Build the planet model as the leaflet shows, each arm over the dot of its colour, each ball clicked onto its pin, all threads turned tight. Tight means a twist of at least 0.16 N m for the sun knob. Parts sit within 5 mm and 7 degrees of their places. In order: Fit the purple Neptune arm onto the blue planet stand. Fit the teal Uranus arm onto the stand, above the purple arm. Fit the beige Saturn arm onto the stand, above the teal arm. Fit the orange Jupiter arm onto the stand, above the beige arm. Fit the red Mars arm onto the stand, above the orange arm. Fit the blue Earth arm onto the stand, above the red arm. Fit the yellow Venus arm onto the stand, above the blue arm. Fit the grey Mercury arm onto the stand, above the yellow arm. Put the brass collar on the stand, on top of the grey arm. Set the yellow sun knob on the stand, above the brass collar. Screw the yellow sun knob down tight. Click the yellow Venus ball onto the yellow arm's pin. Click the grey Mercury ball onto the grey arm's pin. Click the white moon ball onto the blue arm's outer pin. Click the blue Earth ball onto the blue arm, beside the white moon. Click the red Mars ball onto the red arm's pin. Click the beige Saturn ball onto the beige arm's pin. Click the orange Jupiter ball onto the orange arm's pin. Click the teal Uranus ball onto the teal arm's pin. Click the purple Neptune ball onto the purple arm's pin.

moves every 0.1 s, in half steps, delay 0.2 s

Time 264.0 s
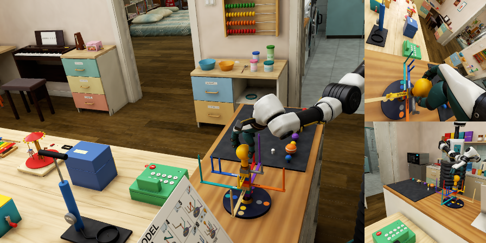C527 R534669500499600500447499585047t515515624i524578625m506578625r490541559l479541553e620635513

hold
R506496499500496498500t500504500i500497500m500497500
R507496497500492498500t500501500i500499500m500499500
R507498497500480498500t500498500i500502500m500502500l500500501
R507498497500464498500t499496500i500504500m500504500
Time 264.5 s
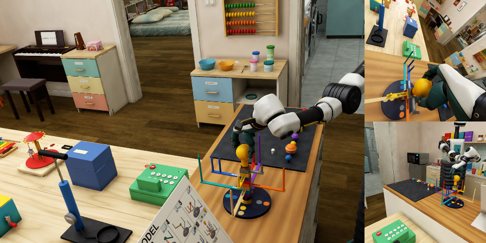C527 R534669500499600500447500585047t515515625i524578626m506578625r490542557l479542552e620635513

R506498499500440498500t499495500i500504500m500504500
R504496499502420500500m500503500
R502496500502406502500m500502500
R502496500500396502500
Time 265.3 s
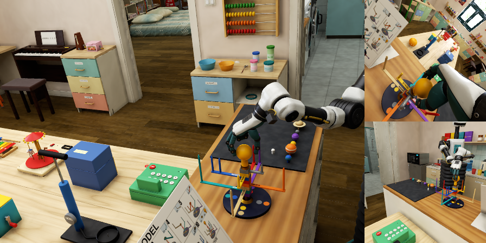C527 R535669499500600500400500496058t515510625i524584626m506584625r490542558l478541553e627656524

R504496499500390500500r500500504
R504494499498390500500r500500502
R504496501498390500500r500500502l500500501
R502496500498394498500l500500501
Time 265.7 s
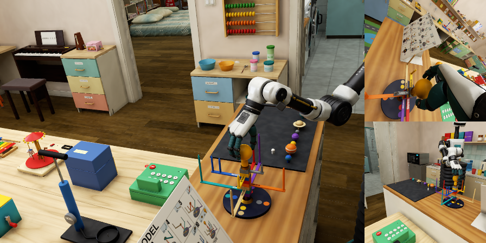C527 R535669499500600501424500434058t515510625i524584626m506583625r490540564l479540558e621655533

R502496500498406498500
R504494499498426500500
R504494501500442500500
R506494499500464500500
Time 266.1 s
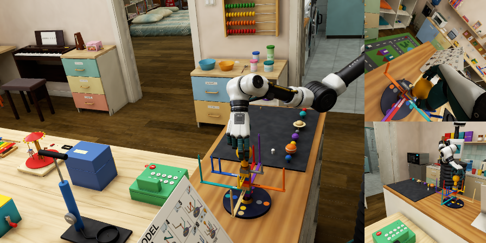C527 R535669499500600500487500401058t515510625i524584626m506583625r490540566l479539559e610641539

hold
hold
R504496501
hold
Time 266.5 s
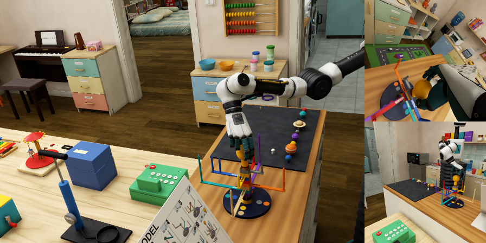C527 R535669499500600500515500401059t515510625i524584626m506583625r490540566l479539559e605630537

hold
R504496499500502500500t500504500i500496500m500495500
R504496499500506500500
R504496499500518500500t500504500i500495500m500495500
R504496499500534500500t500501500i500499500m500499500
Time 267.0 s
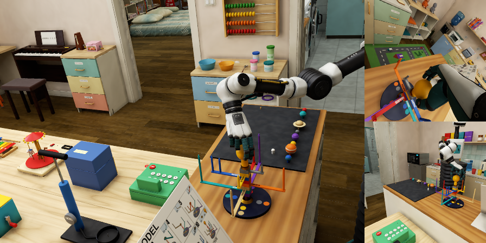C527 R535669500500600500513500401054t515511625i524581626m506580625r490540566l479539559e605631538

R504498499500554500500t501508499i499497499m500497499r500500499l500500499
R504498499500570500500t502516498i499494499m500494498r500500497l500500497
R504498499500580500500t502521497i499491499m500491498
R505496497500594500500t502517497i499494499m500492498r500500497
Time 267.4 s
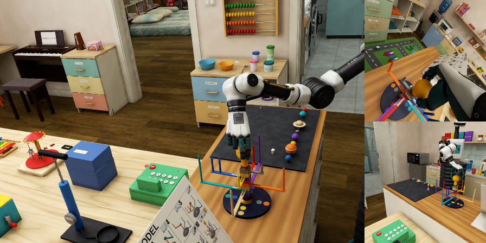C527 R535669500500600500479500402048t514515624i523578625m506577625r490540565l479539558e611644539

R505496497500604500500t502517497i499491499m500489498r500500497l501501498
R505496497500610500500t501513498i500493499m500492498l501501498
R504496499502612500500t502510499i500495500m500493499r500500497l501501498
R504496499502612500500t502507500i500496500m500494499r500500497l500500498
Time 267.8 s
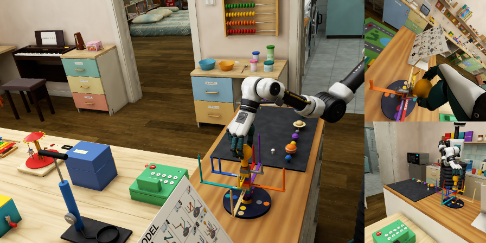C527 R535669500500600499427499431046t514516624i523577625m506578625r491540561l479540556e619654535

R504498499502612498500t502505500i499497500m500495500l500500498
R504498499502610498500t502503500r499501499
R504498499502610498500t501502500i500497500m500495500r499502500
R505498497502610498500i500498500m500496499r499502501l500500501
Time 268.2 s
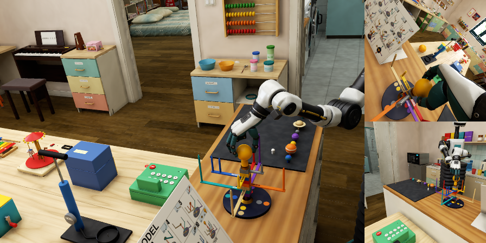C527 R535669500500600499401500512047t515516624i524578626m506579626r491540558l479540553e627655521

R507498497502606498500t500502500r500501502l500500502
R507498497504590499500t500501500r500500503
R506498499502570498500t500502499l501499502
R506498499502540498500t500503499i499496499m499494499
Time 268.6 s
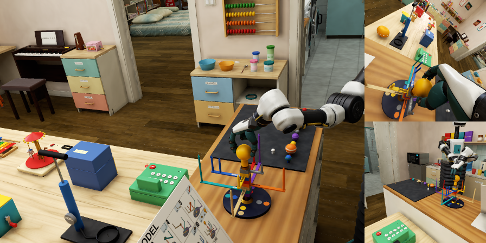C527 R534669500499600499428500569048t515515625i524579626m507579626r490541560l478541554e624646515

Rt500505500m499493499r500500499l501500500
Rt500507500i499495500m500493499r500501498l500501498
Ri499495500r500500497
Rr500500498
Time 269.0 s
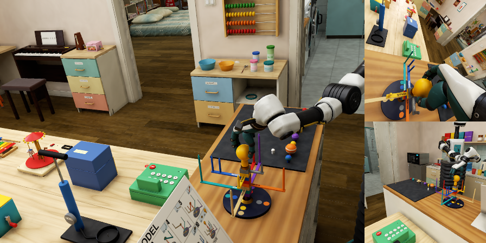C527 R534669500499600500447499585048t515515624i524578625m506578625r490541561l479540555e620635513

R507498497500498498500t500503499i500498499m500497499r500500499
R507498497500496498500t500499500i500500499m499500500r500500502l500500501
R507498497500486498500t500497500i500502500m499502500
R507498497500472498500t500495500i500504500m500504500r500500501
R504498499500450500500t500495500i500504500m500504500
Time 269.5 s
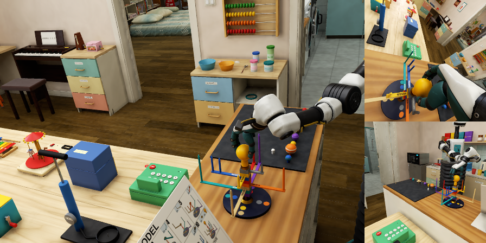C527 R534669500499600500446499584048t516515624i524579625m506579626r490541559l478541554e620635513

R504496499500428500500
R504496501500412500500i500501500
R504496501500400500500r500500501l501500501
R502498500500392500500
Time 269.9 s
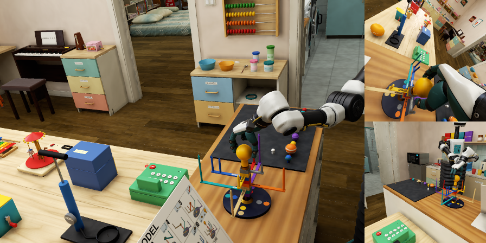C527 R535669499500600500422500563058t516510624i524583625m506583626r490541560l478541555e625646515

R502496500502390502500t499500500r500500502l501499503
R502496500500388502500r500500502l500498503
R502496498500388500500
R502496500500388500500r500500502l500500502
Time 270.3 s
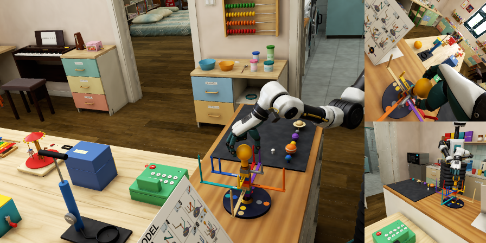C527 R535669499500600500401500485059t515509624i524584625m506584626r490541562l479540557e626657525

R502494498500388500500
R504496501498390500500r500500502
R504494501498394498500l500500501
R502496500498400498500r500499501
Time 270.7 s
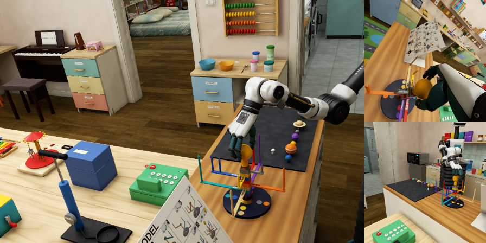C527 R535669499499600501440500420059t515509624i524584625m506584626r490541564l479539559e616652537

R502494498498418500500
R504494499498434500500r500499501
R506494499500456500500
R506494501500478500500
